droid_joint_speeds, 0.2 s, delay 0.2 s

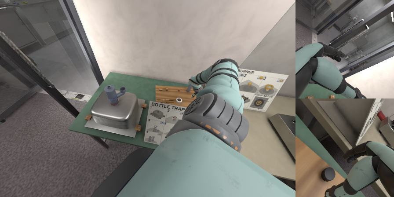R joints 22 89 -87 62 -108 59 -64, 122 -757 76, 0 0 -100, -77 -64 0, 69, tips 12 -1 104, 18 80 106, 4 80 106. L joints 15 33 -6 131 47 -54 131, 480 148 432, 43 -90 10, -88 -39 27, 81, tips 13 10 103, 18 -89 104, 3 -89 105. Torso joints 324. Base. Head -46 49. Camera 72 -58 708, 42 -47 -78, -72 -70 4

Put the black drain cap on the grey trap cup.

[-0.07, -0.31, 0.03, -0.42, 0.10, -0.08, -0.13, 0.39, 0.000, 0.000, 0.000, 0.000, 0.012, 0.000, 0.000, 0.010, -0.002, -0.01, 0.01, 0.01, 0.00, 0.01, 0.01, 0.00, 0.00, 0.000, 0.000, 0.000, 0.000, 0.000, 0.000, 0.000, 0.000, 0.000, 0.000, 0.000, 0.000, 0.00, 0.00, 0.00]
